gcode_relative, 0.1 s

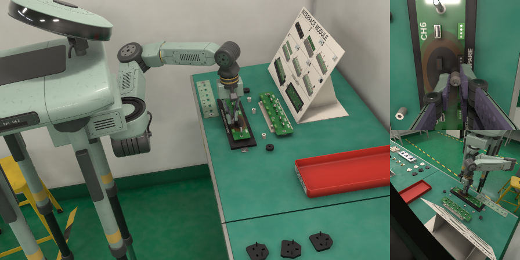R 590 136 56, 0 0 -100, -99 14 0, 11. Base. Camera 253 -1074 939, 13 79 -59, 96 -24 -11

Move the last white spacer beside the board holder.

G91 G1 X0.0 Y0.0 Z5.3 A0.0 B0.0 C0.0 S1.7
